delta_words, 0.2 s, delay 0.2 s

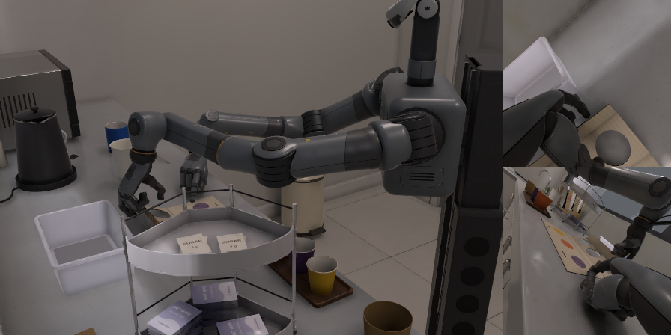R -183 703 1429, -9 92 -37, -20 -38 -90, 0, tips 36 77 94, 30 111 120, 6 40 64, -13 38 59. L -284 634 1243, 36 91 21, 78 -42 46, 42, tips 17 -6 119, 27 -86 120, 6 -44 75, -13 -40 67. Base. Camera 688, -1 39 92, 100 2 0

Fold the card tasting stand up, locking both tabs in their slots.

R down 11 away 1 tipaway 2 tipright 1t500500500i498482505m500500500r500500501 L left 4 down 4 near 1 tipaway 0t500501500i500500500m500500501r500500500 B500500500
